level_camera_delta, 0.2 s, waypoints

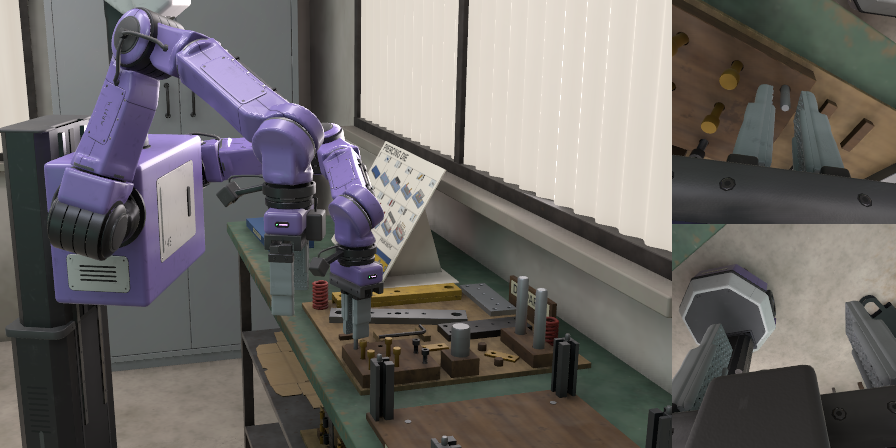R -62 382 1113, 0 100 0, -15 0 -99, 94. L 33 552 1418, 0 100 0, -54 0 84, 20. Base. Camera 1404, 0 25 97, 100 0 0

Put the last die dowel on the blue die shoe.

R500500500 L500515500500500500500 B500500500
